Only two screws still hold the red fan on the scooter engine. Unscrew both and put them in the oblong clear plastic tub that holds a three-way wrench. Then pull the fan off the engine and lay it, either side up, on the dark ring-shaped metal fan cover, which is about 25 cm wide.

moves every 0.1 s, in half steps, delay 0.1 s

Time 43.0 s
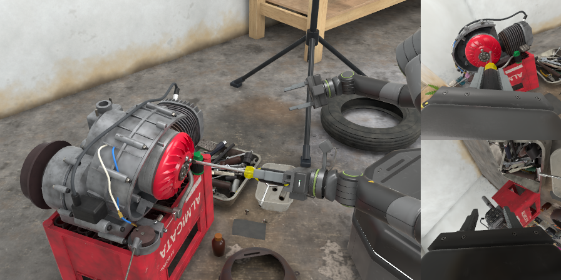C536 R558702593403522492523577440058e662676547 L520673458410510542541550577031e604642377

L476502514530498485500
L476504514528498486500
L479502511528498486500
L483500511526498486500
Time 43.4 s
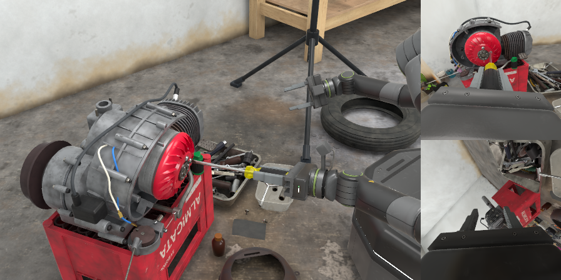C536 R558702593403522492523577440058e662677547 L520673458410510542543527586031e604642377

L487496508521498489500
L493494505515500492500
hold
L493496505
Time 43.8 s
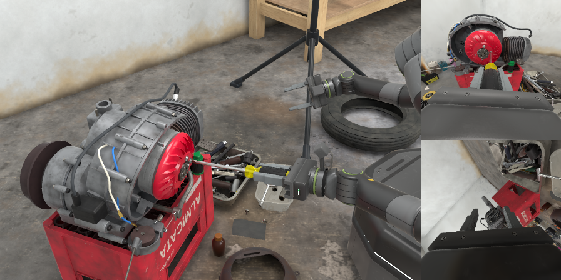C536 R558702593403523492523577440058e662677547 L520672459410511542543510590031e603641376

hold
L494496503
L493498505
L495498505
